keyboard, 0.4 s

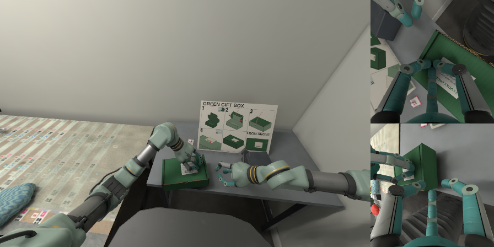R 157 563 301, -52 74 42, 59 67 -44, 26, tips 0 -24 147, 26 15 146, -7 4 146. L 57 580 357, 58 81 -11, -37 14 -92, 6, tips 0 11 147, 10 -6 147, -9 -6 146. Base. Head 6 41. Camera 681, 0 66 75, 100 0 0

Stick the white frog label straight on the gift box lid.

R> x1 L> d4 f8 w1 k1 j3 x1
